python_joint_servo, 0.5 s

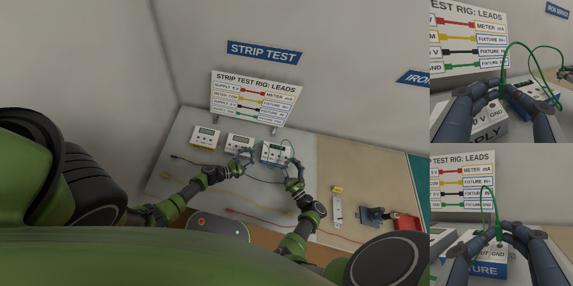R joints 35 -11 73 91 -82 -30, 499 -268 116, 99 13 -1, 13 -99 7, 6, tips 0 -16 146, 12 7 146, -12 7 146. L joints -25 -9 72 113 -45 -39, 495 -56 120, 90 -44 0, -44 -89 -9, 5, tips 0 13 145, 12 -10 146, -12 -9 146. Torso joints 700. Base. Camera 93 16 936, 44 12 -89, 26 -97 0
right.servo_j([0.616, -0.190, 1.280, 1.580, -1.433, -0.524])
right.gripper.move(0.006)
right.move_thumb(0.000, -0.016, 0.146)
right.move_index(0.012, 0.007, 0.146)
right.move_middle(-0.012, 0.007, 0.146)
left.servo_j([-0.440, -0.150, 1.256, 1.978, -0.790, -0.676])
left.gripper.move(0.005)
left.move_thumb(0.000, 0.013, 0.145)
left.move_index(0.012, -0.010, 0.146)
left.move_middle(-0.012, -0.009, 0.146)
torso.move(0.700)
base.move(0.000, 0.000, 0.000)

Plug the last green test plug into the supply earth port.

right.servo_j([0.522, -0.102, 1.153, 1.661, -1.363, -0.498])
right.gripper.move(0.000)
right.move_thumb(0.000, 0.010, 0.134)
right.move_index(0.012, -0.012, 0.136)
right.move_middle(-0.012, -0.014, 0.134)
left.servo_j([-0.449, -0.061, 1.143, 2.091, -0.709, -0.722])
left.gripper.move(0.000)
left.move_thumb(0.000, -0.004, 0.138)
left.move_index(0.012, 0.006, 0.139)
left.move_middle(-0.012, 0.007, 0.138)
